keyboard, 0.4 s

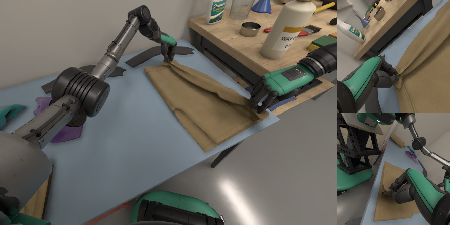R 273 333 245, -16 99 -4, -96 -16 -22, 0, tips 14 35 124, 21 48 125, 4 51 126, -13 48 122, -28 49 110. L -18 359 574, -4 100 5, -88 -1 -47, 0, tips 18 -43 124, 22 -56 127, 4 -48 126, -12 -47 122, -27 -48 110. Base. Head 12 42. Camera 1205, -4 81 58, 100 5 0

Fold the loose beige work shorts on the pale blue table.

R> a39 r39 s14 k1 q1 j3 L> a18 r23 s13
